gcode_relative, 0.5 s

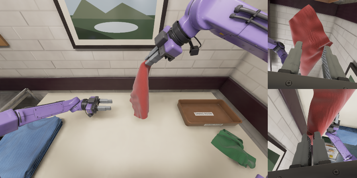R 497 -64 507, 32 53 -78, -92 -3 -40, 10. L 493 147 223, 2 -100 -3, 100 2 0, 40. Base. Head 0 43. Camera 133 0 689, 73 0 -68, 0 -100 0

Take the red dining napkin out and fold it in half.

T1 G91 G1 X0.5 Y0.4 Z0.3 A0.7 B-0.5 C0.0 S5.0
